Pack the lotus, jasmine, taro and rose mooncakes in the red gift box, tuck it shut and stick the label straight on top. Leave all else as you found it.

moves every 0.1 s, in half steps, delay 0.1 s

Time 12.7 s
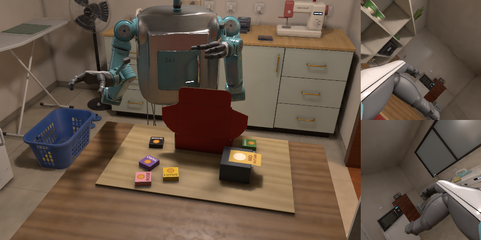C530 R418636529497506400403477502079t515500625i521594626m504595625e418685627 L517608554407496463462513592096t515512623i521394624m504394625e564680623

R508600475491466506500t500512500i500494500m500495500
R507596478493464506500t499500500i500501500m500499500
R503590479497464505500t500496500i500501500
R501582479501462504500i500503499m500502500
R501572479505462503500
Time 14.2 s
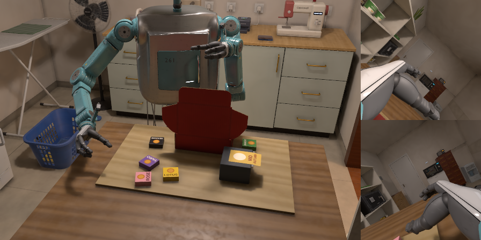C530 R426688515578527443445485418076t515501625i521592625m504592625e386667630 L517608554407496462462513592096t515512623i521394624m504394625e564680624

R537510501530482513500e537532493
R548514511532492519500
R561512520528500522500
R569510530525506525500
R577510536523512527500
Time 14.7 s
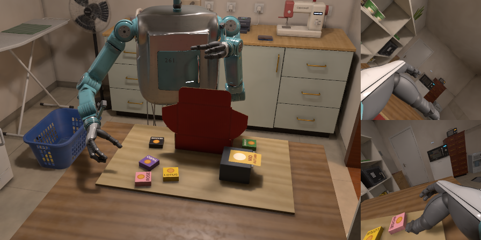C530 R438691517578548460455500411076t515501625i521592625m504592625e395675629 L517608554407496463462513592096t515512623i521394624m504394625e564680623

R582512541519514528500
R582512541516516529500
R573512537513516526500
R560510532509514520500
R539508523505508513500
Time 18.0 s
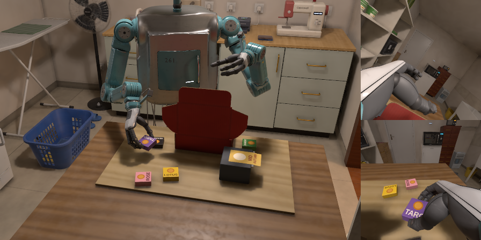C530 R465697548556579476445514418054t515510624i521578625m504579625e417687636 L536624548406520473475513596077t515498625i521407626m504406625e591674629

R540484595516494504500e515508527 L571572486508512473500t500487500i500507500m500505500
R549482589514494505500e527508518 L565576490508514473500t499500500i500499500m500501500
R560472576510494506500e539508500 L562578493506514474500t500504500i500499500
R568464559506492507500e550508477 L559580496504512476500i500497499m500498500
R580456538501490504500e541498442 L555584499504512476500
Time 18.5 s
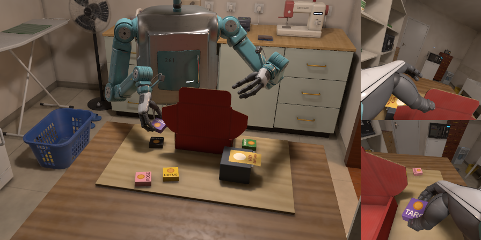C530 R479690572554584488450520416054t515510624i521578625m504579625e424689640 L556647546412545487492511599074t515497625i521408626m504408625e606667637

R589454519496486501500e531488418 L552586503506514476500
R595464499489484499500e538486429 L547588507506514476500
R597478486487484497500e548490453 L542590512504514476500
R600494479484484496500e547494472 L538590519505514478500
R598508473484482494500 L535590524505514478500
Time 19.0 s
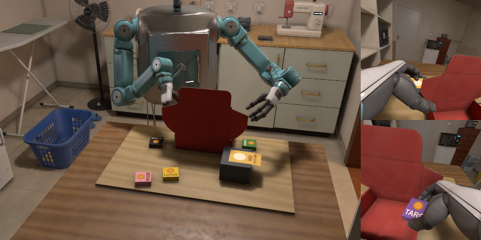C530 R505682572556582487462512409054t515510624i521578625m504579625e436687625 L569672549423563501507507600075t515498625i521408625m504408625e609666641

R596520472484482494500 L532590527505514478500
R593524477484484494500 L528588530505512478500
R581524484486486493500 L521576528504510483500
R564520490488488495500e516496492 L514558523503510487500
R542512496493492496500 L508538516502506491500
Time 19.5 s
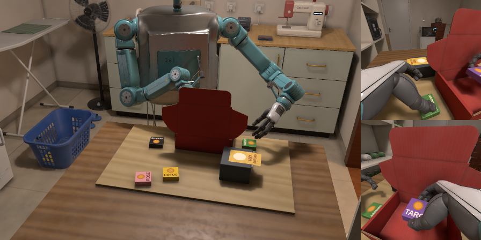C530 R528688567561578485475501403054t515510624i521578625m504579625e444685623 L576694557435575512518501598075t515498625i521408625m504408625e610667646

R522508497497494497500 L504520509500502494500
R510504500 L503508503
hold
hold
hold
R504512499 L494514500
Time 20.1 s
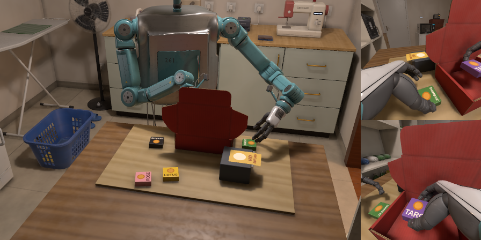C530 R531689567563577486478500403054t515510624i521578625m504579625e445685622 L577696558437577512519500598075t515498625i521408625m504408625e610667647

R512528497t502511500 L490530500
R521550495 L484544502
R527564493 L482550502500498500500t500499499i500504500m500503500
R526564496 L484546502t500494499i500509500m500508500
R518554498e503500505 L488532501t500489500i500513500m500512500
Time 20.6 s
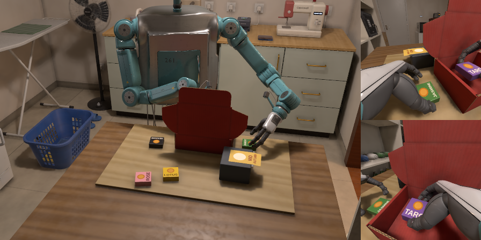C530 R535699566563577486478500403054t516510625i521578625m504579625e446686625 L574705558437577512519500598075t515498625i521409625m504408625e607670647

R510542500e499500502 L494516500t500487500i500513500m500512500
R504528499t500509500i499494500m500497500 L498506500t500488500i500505500m500511500
R502516500t500503500i500498500m500499500 Lt500499500i500501500m500499500
Rt500499500i500501500m500501500 Lt500495500i500502500
Rt500499500i500501500m500502500 Lt500491500i500506500m500500499
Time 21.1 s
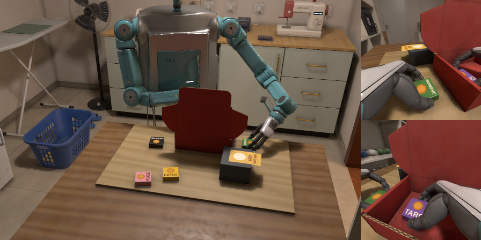C530 R538708565563577486478500403054t516509625i521578625m504579625e447686626 L572709558437577512518500598055t516489625i521419625m504419626e605672648

Rt500498500i500502500m500502500 Lm500502499
Rt500498500i500503500m500503500 Lt500490499i499509499m500505499
Rt500496500i500507500m500506500 Lm500505499
Rt500497500m500507500
Rt499500500m500506500 Lt500490499
Rm500505500
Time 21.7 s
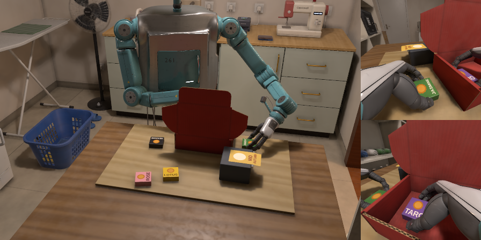C530 R538709565563577486478500403066t516505625i521586625m504586625e447686626 L572709559437577512519500598054t516488624i521420625m504419625e605672648

hold
hold
hold
hold
Rm500498500
R496492501
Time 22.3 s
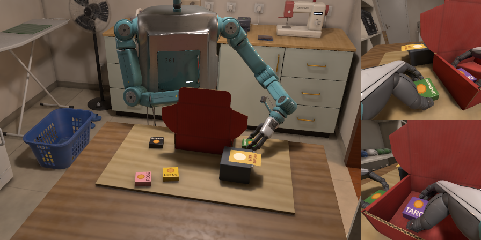C530 R538709565563577486478500403067t515506625i521587625m504590625e447686626 L572709559437577512519500598054t515488624i521420625m504419625e605672648

R492480502
R477464506498500500500
R458444513498500499500
R441434521497500497500t500495499i500506500m500505500e453506503
R428434526e443504504
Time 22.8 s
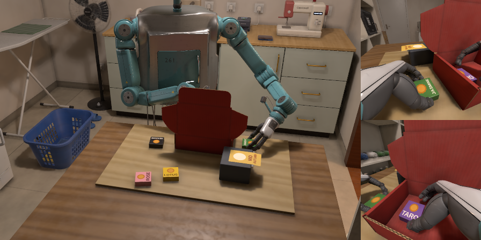C530 R533701567563576485478499403066t515506625i521587625m504588625e443687626 L572709559437577512519500598054t516488624i521420625m504419625e605672648

R419440529498500499500t500496500m500504500e435502510
R413448530497500497500i500501500e428500518
R406462530497500497500e418498525 L502494500
R402482529e403490533 L504482499
R401506525500500498500e391480542 L503460497
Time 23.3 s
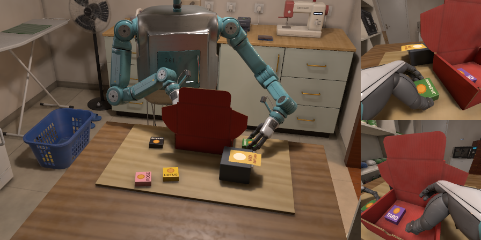C530 R511686574565574483477497403076t515501625i521592625m504592625e425687630 L572709559437577512519500598054t515488624i521420625m504419625e605672648

R404530520e383468550 L498434499
R409546508502498500500 L482420502502502501500
R414552495504496501500 L462414505
R423544472505494503500 L444428508
R435528448505492503500 L433450511500502500500
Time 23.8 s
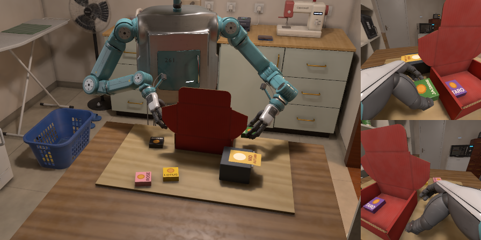C530 R485694577566574485479499402076t515501625i521592625m504592625e395678641 L569692559437576513519499598054t515488624i521420625m504419625e609667647

R446514425505490505500 L421474514500504500500
R456506408505488505500e468452432 L409494517
R462498398503490503500e482456428 L404508520
R467496395500490502500 L403514522498502500500e458534498
R472496396500490502500 L415514521
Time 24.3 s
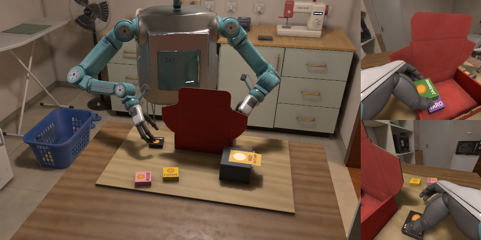C530 R471698554564576495489502401076t515501625i521592625m504592625e384662624 L544686564437577514521499598054t515488624i521420625m504419625e603673645

R474496395500492500500 L432512517
R476496397500492500500 L453508512
R478498396498492500500 L475504506
R476498395498492500500 L488502503500502502500
R476498395498492500500 L496500501
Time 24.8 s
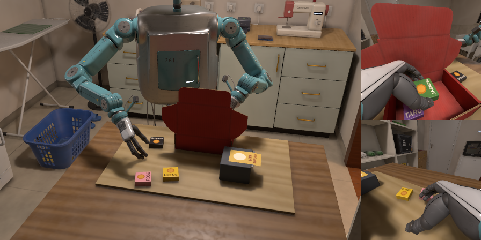C530 R465697529564577500497502400076t515501625i521592625m504592625e388657610 L530689567438577514522500598054t515488624i521420625m504419625e598676645

R478498404498494500500
R482500420498496500500
R485502442498496500500
R491502465
R496502483
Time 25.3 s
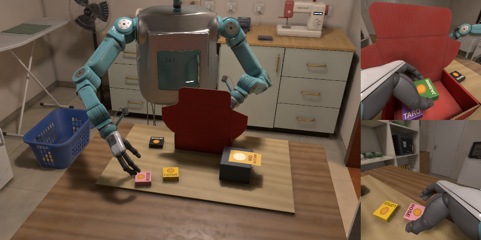C530 R460696506565576503504501400076t515501625i521592625m504592625e401654596 L530689567437576515523500597054t515488624i521420625m504419625e598676644

hold
hold
hold
R504514499 L494512501
R510530498 L488528503
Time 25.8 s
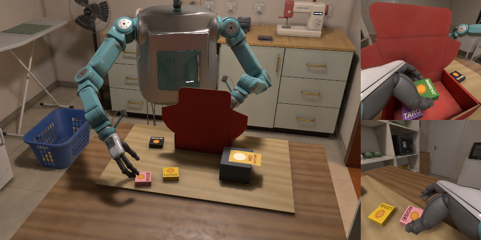C530 R460696503564576503504500400076t515501625i521592625m504592625e403653594 L530689567437576515523500597054t515488624i521420625m504419625e598676645

R518544498 L478550503
R520550499498498500500t500502500i500496500m500497500 L470564505500502498500
R516544500t500507500i500491500m500491500 L474562504
R512530499t500511500i500487500m500488500 L483554504
R506516500t500511500i500487500m500488500 L488542503
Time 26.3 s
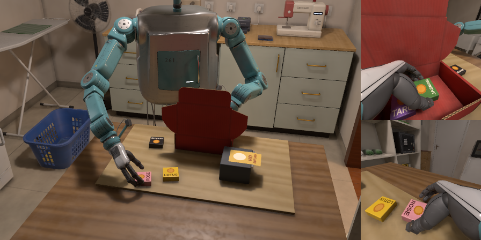C530 R464707503564577503505500400070t515504625i521588625m504589625e410657594 L524702568438577515523500597054t515488624i521420625m504419625e593680647

Rt500510500i500495500m500490500 L494528501t500492499i500506499m500502500
Rt500498500i500499500m499500500 L498514500t500497500i500502500m500501500
Rt500503500i500498500 Lt500501500i500499500m500499500
Rt500507499i500495499m500499499 Li500498500m500499500
Rt500511499i499493499m501497499 Lt500502500i500498500m500498500
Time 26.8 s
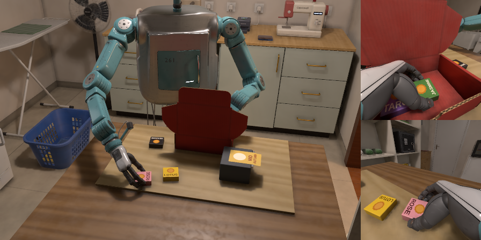C530 R464709503564577503505499400056t515510625i521580625m504581625e411658594 L523708568438577515523500597056t515490624i521419625m504418625e591681649

Rt500509499 Lt500502500i500498500m500497500
Rt500510499i499491499m500495499 Lt500504500i500495500m500495500
Li500495500
Rm500495500
Rt500511499i500492500
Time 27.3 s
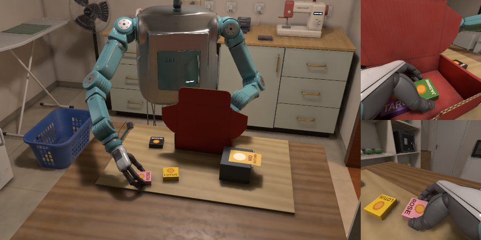C530 R464709503564577503505500400054t515511624i521579625m504580625e411658594 L523708568438577515523500597066t515494624i521413625m504413625e591681649

hold
hold
hold
hold
R497488503 L504488499
R492474510 L512472497
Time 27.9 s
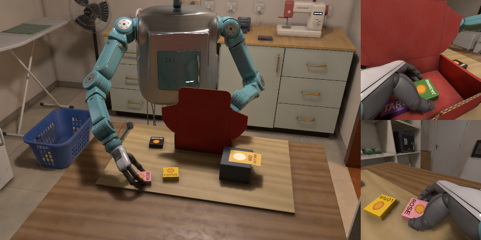C530 R464709503564577502505499400053t515511624i521579626m504580625e411658594 L523708568438577515523500597066t515494624i521413625m504413625e591681649

R490462535501502498500 L528448495498498499500
R491462564e418492543 L544432495495496497500t500502500i500497500m500497500
R498470589501502496500e413492557 L565430494491492496500t500508500i500492500m500492500
R503480602502502493500 L580438490488490493500t500513500i500488500m500486500
R509486609502502493500 L589452486485490491500t501516498i500485499m500484500
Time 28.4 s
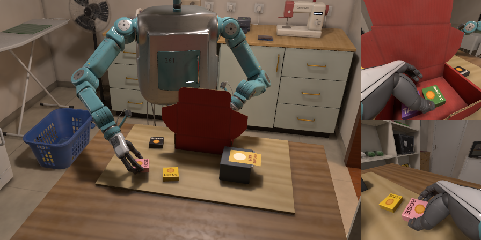C530 R462701515565576502503500400053t515511624i521579626m504580625e395656602 L532695567439579510520503598072t515496625i521410625m504410625e598677649

R509488609502502493500 L592462481485490489500
R509490609502500493500 L594470479484488487500
R510490607502500493500 L595472474484488487500t500502500e532472519
R517488607502502493500 L593474466483488488500e523478511
R522486606502502493500 L588474457482488486500
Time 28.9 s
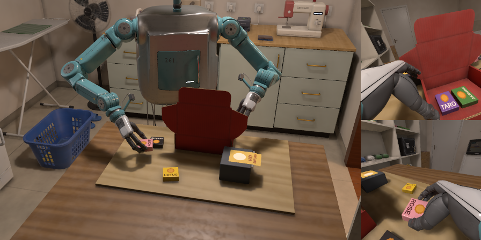C530 R464698545569572501501501400053t515511624i521579626m504580625e380656621 L558684561447585492511516598096t515512623i521395624m504394625e610668654

R530484602502502493500 L585476452482488486500
R540480595502504491500 L580476449482488486500
R558472582500506492500t502511499 L569480456484490487500
R574464566500506492500 L554486468487492491500
R587462542499508494500 L532492480492494494500
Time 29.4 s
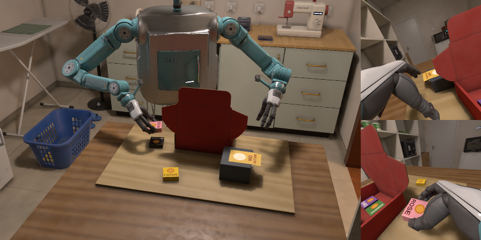C530 R473693571574568499496502400053t515511624i521579626m504580625e378662638 L580678548460588474504530595096t515512623i521395624m504394625e614664652

R595464524499508496500e594580487 L516496490
R600470504498508500500e615576467 L507498496
R604480488499508504500e631568457
R605492474500510508500e638550451
R602502464500510510500e634530450
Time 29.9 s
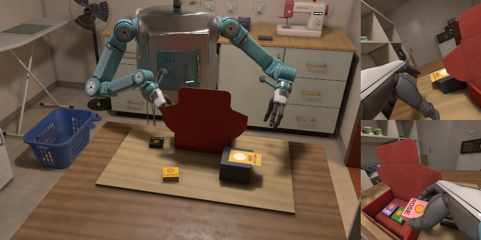C530 R502684575574567492487501401053t516511624i521579626m504579625e413684631 L585676545463588470502534594096t515512623i521395624m504394625e615663651

R602508462501510512500e629514453
R599510469501510512500e622504461
R589510478501508512500e604494472
R572510484500508510500e581490480 L500500500
R548506492
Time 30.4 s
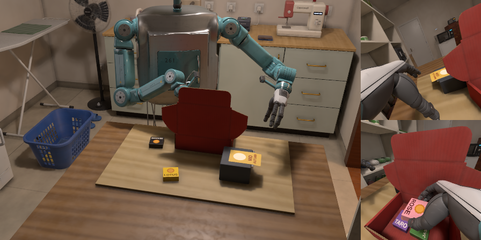C530 R525686567565575487479501402053t516511624i521579626m504579625e439686623 L585677545463588470502533594096t515512623i521395624m504394625e615663651

R526504498500502502500
R510502498
hold
R500500500500500500500
hold
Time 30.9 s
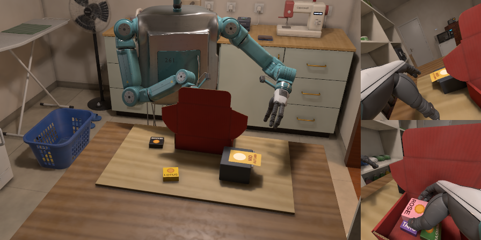C530 R533687566563577485477500403053t516511624i521579626m504579625e447684621 L585677545463588470502534594096t515512623i521395624m504394625e615663651

R500502500t500511500
R504510499
R507520496
R515536494
R519550493
R515550494
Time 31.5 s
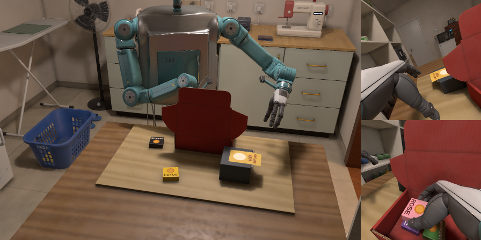C530 R535694565563577485477500403054t515510625i521579626m504579625e447685622 L585677545463588470502533594096t515512623i521395624m504394625e615663651

R512540497
R506530499e498500500
R504522499t500509499i500495499m500497499
R501512498t500503500i500498500m500499500
Rt500499500i500501500m500501500
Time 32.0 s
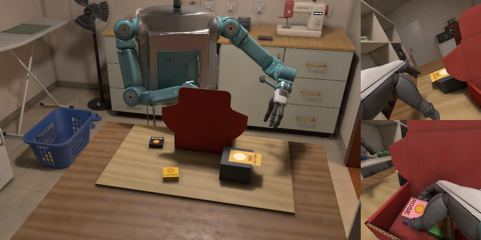C530 R537703564563577485477500403054t515510625i521579625m504579625e447685624 L585677545463588470502534594096t515512623i521395624m504394625e615663651

Rt500499500i500501500
Rt500498500i500502500m500502500
Rt500498500i500503500m500503500
Rt500495500i500507500m500507500
Rt500497500
Rt500499500m500504500
Rt500501500
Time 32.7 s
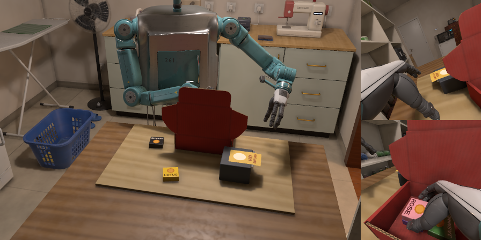C530 R537703564563576485477500403066t515505625i521586626m504586626e447685624 L585677545463588470502533594096t515512623i521395624m504394625e615663651

hold
hold
R493488504
R481474507
R461460516498498499500
R438450524495498497500t500497500i500504500m500504500
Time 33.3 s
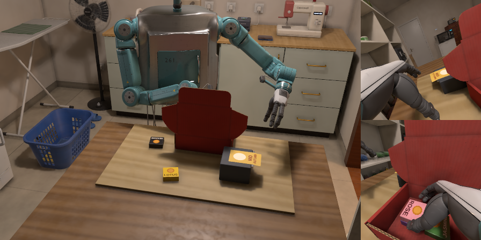C530 R534699565563576485477500403066t515506625i521587626m504587626e446686624 L585677545463588470502534594096t515512623i521395624m504394625e615663651

R423446532493496498500t500495500i500505500m500505500e429508512
R414450536493496496500e417504515
R408458537495496495500e407500523
R404470536495496495500e399492532
R401490531495496497500e388482538
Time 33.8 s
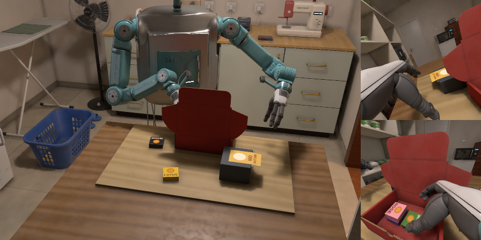C530 R510685575567572482480494402076t515501625i521592626m504592626e421686630 L585676545463588470502534594096t515512623i521395624m504394625e615663651

R399512525498496499500e377468545
R403534518500496500500e378456547
R409548508502496500500e387444543
R417550490502494501500
R428546467503494503500
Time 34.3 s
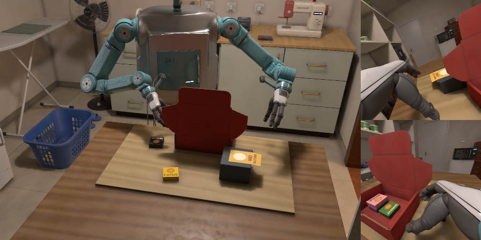C530 R484694578568572485485494401076t515501625i521592626m504592626e390674640 L585676545463588470502534594096t515512623i521395624m504394625e615663651

R446536439505492505500
R465522416505492505500
R481508402503492505500
R494498394503492503500
R506492391503492503500e524480414
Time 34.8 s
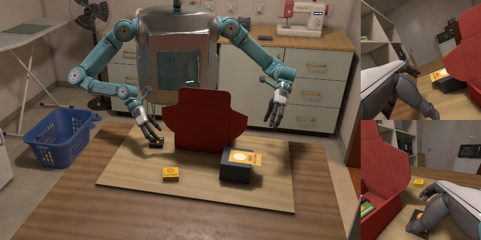C530 R476699559566575492492497400076t515501625i521592626m504592626e385666630 L585677545463588470502533594096t515512623i521395624m504394625e615663651

R512492392503492503500e532480414
R516494393502492501500e540482420
R519492394500494500500e547482422
R519492394500494502500
R519494396500494502500
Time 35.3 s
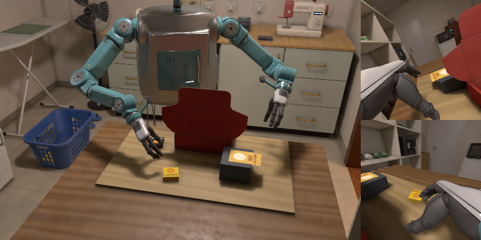C530 R480697530565576499499499400076t515501625i521592626m504592626e394661608 L585677545463588470502533594096t515512623i521395624m504394625e615663651

R519494411500496502500
R515496430500498500500
R509498454500498500500
R504498474
R501500489
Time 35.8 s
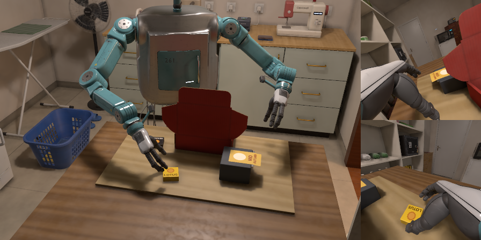C530 R484696511564576502503500400076t515501625i521592626m504592626e408655593 L585677545463588470502533594096t515512623i521395624m504394625e615663651

hold
hold
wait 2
R506514500
R513530501
R519546501
